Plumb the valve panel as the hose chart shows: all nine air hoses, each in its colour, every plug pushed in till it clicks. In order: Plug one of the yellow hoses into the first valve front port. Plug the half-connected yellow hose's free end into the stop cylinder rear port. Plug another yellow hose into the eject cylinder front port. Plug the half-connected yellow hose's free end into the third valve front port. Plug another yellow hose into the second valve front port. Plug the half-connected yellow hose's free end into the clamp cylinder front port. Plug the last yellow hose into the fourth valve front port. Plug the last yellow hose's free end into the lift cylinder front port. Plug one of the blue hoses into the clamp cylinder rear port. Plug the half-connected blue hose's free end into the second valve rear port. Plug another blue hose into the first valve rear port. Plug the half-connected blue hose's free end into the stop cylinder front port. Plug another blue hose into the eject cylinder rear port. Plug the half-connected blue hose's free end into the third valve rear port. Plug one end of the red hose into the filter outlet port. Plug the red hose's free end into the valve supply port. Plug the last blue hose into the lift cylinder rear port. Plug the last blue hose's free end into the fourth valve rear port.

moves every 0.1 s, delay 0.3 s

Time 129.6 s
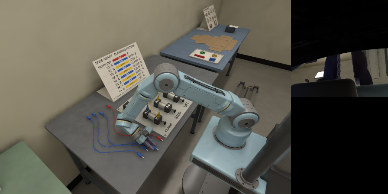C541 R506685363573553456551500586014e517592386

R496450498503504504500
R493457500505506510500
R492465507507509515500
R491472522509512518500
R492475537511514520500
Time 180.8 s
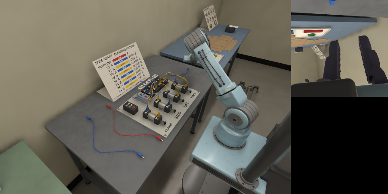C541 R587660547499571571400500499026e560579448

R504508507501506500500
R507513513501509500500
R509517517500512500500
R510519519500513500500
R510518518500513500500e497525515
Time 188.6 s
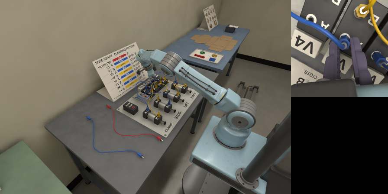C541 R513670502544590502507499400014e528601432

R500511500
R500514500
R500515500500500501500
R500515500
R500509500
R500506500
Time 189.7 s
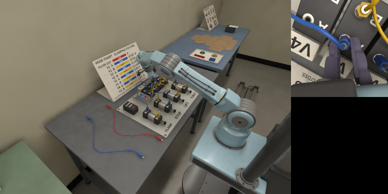C541 R513673502544590502507499400014e528602432

hold
R500500501
hold
hold
hold
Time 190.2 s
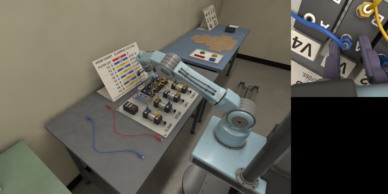C541 R513673503544590502507499400027e528603433

hold
R497494500
R494485500
R489470500
R485456500500498501500
R488449494500494504500
R493450486499489506500
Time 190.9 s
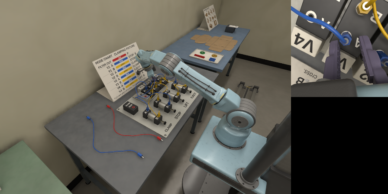C541 R512672503544590502507499400027e528602433

R496461475497483509500
R497473467496477511500
R498483462496475511500
R498489460495474511500
R498492460493474510500
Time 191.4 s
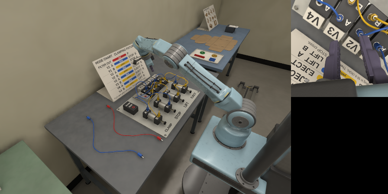C541 R506646497534594507523499403027e533586425

R498493459492475510500
R498495456491474509500
R498496454491474508500
R497496451490475507500
R497497449489475506500
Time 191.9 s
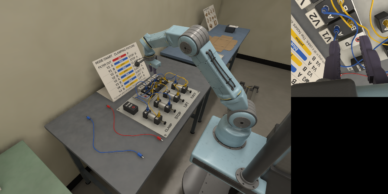C541 R505640477512599508563499422027e547562410

R497499446489474505500
R497501443488474504500
R497503441488474502500
R498505443488474501500
R499506446487474500500
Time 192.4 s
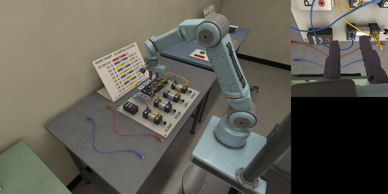C541 R504638448497599490594500466027e559551403

R500508449487474499500
R500510451487474498500
R501511454487475496500
R503512458487475495500
R503514459488474494500
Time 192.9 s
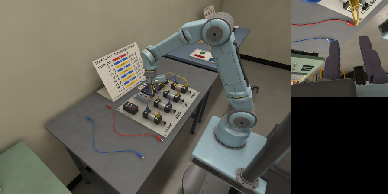C541 R503641417505595468599500515027e561549400

R503514461489475493500
R503517462490475492500e472518494
R504524464490475491500
R504531466491476491500
R503539475494481492500
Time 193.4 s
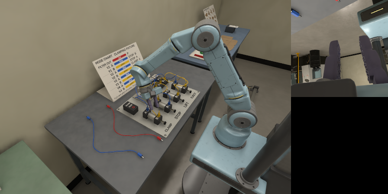C541 R504648394533584456580500559027e551555400

R502543484497488495500
R501536492498494497500
R500523498499498499500
R500511500
hold
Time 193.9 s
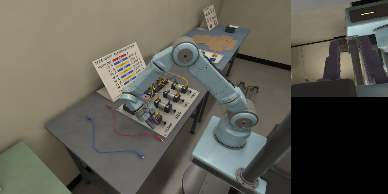C541 R506666378560571464552500585027e533570397

hold
hold
R503505500499499498503
R506510500497499494500
R510518499495499490500
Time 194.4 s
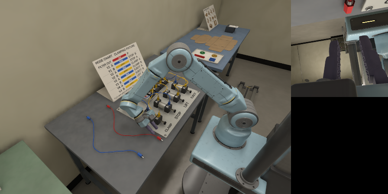C541 R506672377561570464551500586027e529575397

R512523499494499489500
R510522499495500491500
R507519499496500494500
R504514499498500497500
R502509500499500498500
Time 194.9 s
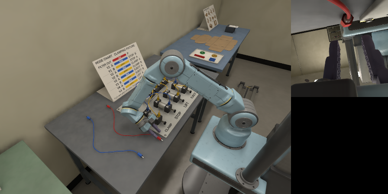C541 R511681377571558460549500587030e524583400

hold
R501503500
hold
hold
R501503500500500502500
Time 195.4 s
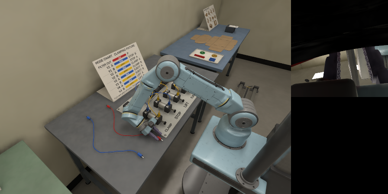C541 R512685377574553459549499587029e520590402

R501503500501500504500
R500503500502500505500
R500503501502500506500
R500503501502500506500
R500503501501499505500
R500503501500499503500
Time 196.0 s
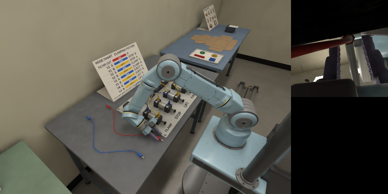C541 R512685377572557460550498587030e521588401

hold
hold
R500503501500499502471
hold
hold
hold
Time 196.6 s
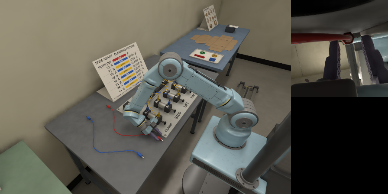C541 R512685377569561461550499587029e522586400

hold
R499502498499500501500
hold
hold
R499498499
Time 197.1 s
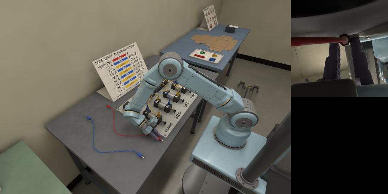C541 R512686378569562462549499587015e522586400

R499493499
R500482499
R500471499500500501500
R499459500
R498450499501500501500
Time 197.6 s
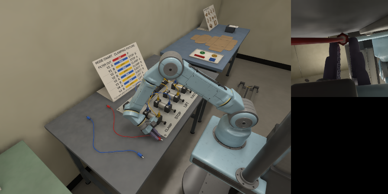C541 R512684377569562462549499587013e523585400

R495443498503500503500
R491439497505499504500
R486441495507498506500
R480443493509497509500
R477448492511496512500
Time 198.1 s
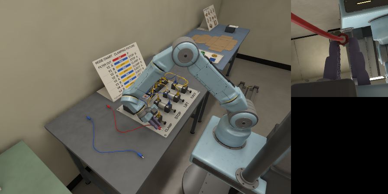C541 R511661377567565463549499587013e534569397

R474454493513495516500
R473460493513493520500
R474463493513492523500
R477467495512493525500
R479470496511493527500
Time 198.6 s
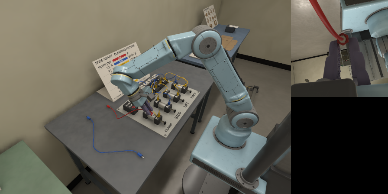C541 R499629373551585483544492590013e547556388

R481471496509492527500
R482472496508492527500
R482472497508493528500
R483471496508493528500
R483471496507493528500
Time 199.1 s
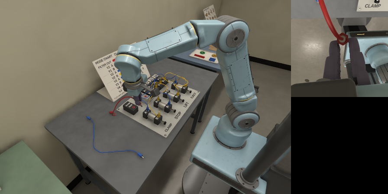C541 R487612370506600506535492593013e562546380

R483472496507493527500
R483475497507494527500
R483481497507495526500
R486494500507496521500
R490508504506498515500
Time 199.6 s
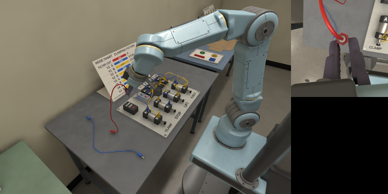C541 R478596368455588518526494596013e578540377

R494523513505503510500
R497535522504508505500
R500544532502513500500
R503547540501518498500
R504546547499524497500
